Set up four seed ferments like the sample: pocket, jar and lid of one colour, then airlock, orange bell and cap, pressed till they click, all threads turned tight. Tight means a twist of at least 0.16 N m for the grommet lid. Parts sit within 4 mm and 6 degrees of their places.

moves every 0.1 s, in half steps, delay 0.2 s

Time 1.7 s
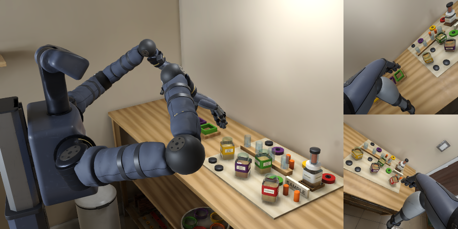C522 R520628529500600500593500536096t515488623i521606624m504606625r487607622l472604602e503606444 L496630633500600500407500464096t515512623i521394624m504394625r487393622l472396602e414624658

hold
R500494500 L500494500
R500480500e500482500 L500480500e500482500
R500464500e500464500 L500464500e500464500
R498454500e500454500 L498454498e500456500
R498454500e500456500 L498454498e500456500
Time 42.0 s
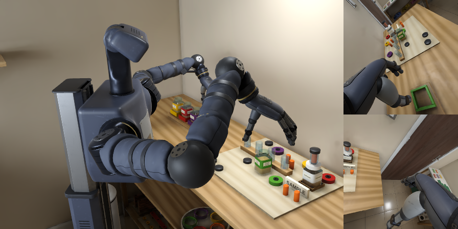C522 R560615479500600500599500488096t515488623i521606624m504606625r487607622l472604602e506593411 L540668676499600501440499580061t515491625i523415625m506415625r490460566l479461560e459627665

L556500391498506498500
L556500393498506500500e536490503
L558500393498506500500
L558498393
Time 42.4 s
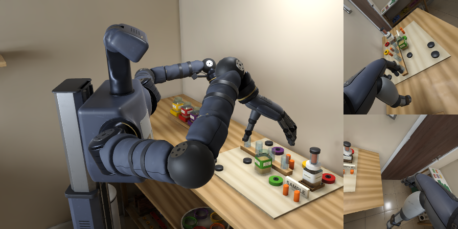C522 R560615479500600500599500489096t515488623i521606624m504606625r487607622l472604602e506593411 L552668653500600500444499583061t515491625i523415625m506415625r490460566l479461560e464625666

L556500393500504500500
L556498393500506500500
L556498393498506498500
L556500395498506498500
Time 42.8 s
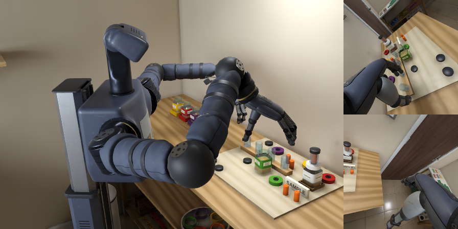C522 R560615479500600500599500488096t515488623i521606624m504606625r487607622l472604602e506593411 L564668629499600501447499585061t515491625i523415625m506415625r490460566l479461560e477618666

R500500500 L556500395
L556500395500504500500
L554504395500506500500e588466466
L549522404e586474460
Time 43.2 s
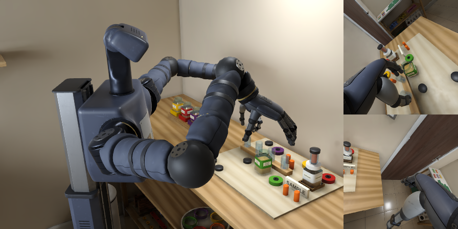C522 R560615479500600500599500488096t515488623i521606624m504606625r487607622l472604602e506593411 L576668606499600500450499587061t515491625i523415625m506415625r490460566l479461560e496611661

L541542421498504498500e574486461
L524552454
L509550485500502498500
L502532498
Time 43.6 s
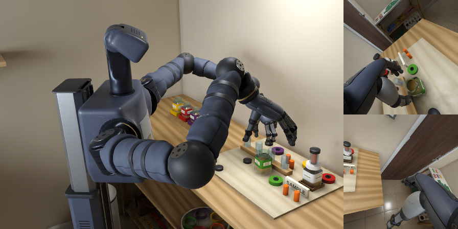C522 R560615478500600500599500488096t515488623i521606624m504606625r487607622l472604602e506593411 L584674590499600500453500588061t515491625i523415625m506415625r490460566l479461560e509607654

hold
hold
hold
L498514502t500496500i500505500m500505500
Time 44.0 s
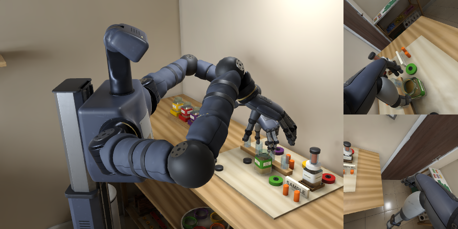C522 R560615479500600500599500489096t515488623i521606624m504606625r487607622l472604602e506593411 L585679589500600500453500588061t515491625i523415625m506415625r490460566l479461560e513609652

L498528504
L498534502t500496500i500505500m500505500
L500530500t500496500i500505500m500505500
L500524500t500496500i500505500m500505500
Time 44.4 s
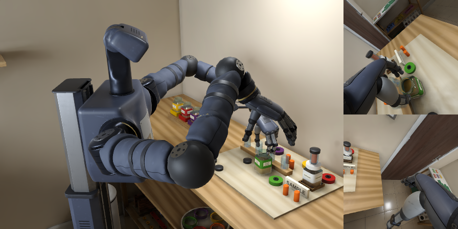C522 R560615479500600500599500489096t515488623i521606624m504606625r487607622l472604602e506593411 L585684589500600500453500588052t515487625i523420625m506420625r490460566l479461560e513611652

L500514500t500496500i500505500m500505500
Lt500496500i500505500m500505500
Lt500496500i500505500m500505500
Lt500494499i500502499m500502499
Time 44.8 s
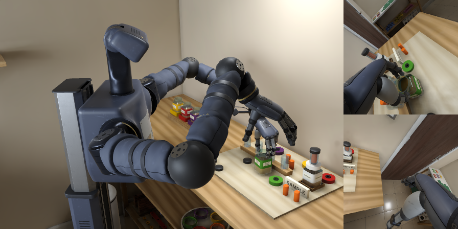C522 R560615479500600500599500488096t515488623i521606624m504606625r487607622l472604602e506593411 L585688589500600500453500588043t515484625i523426626m506426625r490460566l479461560e514612652

Lt501483497i499507499m500506498r500500497l500500498
L500502500t502473493i499511497m500511496
Lt502471492i499513497m499513496r500500497l501500497
L500496500t502471492i499516496m499515495r500500497
L500478500l501499497
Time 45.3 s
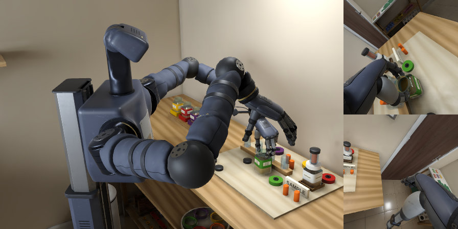C522 R560615479500600500599500488096t515488623i521606624m504606625r487607622l472604602e506593411 L585688589500600500453500588039t516481624i524427625m506427625r490460564l479461558e514612652

L500454500r500500497
L500422500500498500500m500514496r500500497l500500498e485472507
L498398504500496500500l500500498e481468508
L497386508500496500500r500499497l500500498e477468510
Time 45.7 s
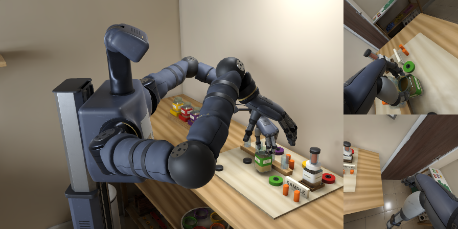C522 R560615479500600500599500488096t515488623i521606624m504606625r487607622l472604602e506593411 L585682590500600500453500588039t515481624i524427625m506427625r490460560l479460555e512609653

L497384514500496500500e479474508
L496386524e475476510
L493388533500496502500r499499499l500499499e477478508
L491398549500496502500e475484510
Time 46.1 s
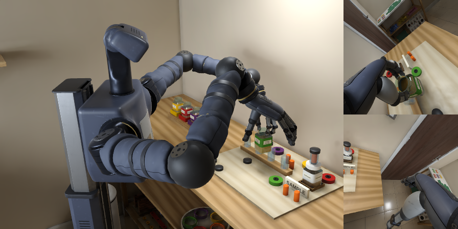C522 R560615479500600500599500489096t515488623i521606624m504606625r487607622l472604602e506594411 L585657592501600500450500587039t515481624i525428625m506427625r491459557l479460552e507603655

L488410565500496500500e471494513
L484440587t503471492r500499499l500499499e464504517
L480470605500498500500
L480500611500496502500
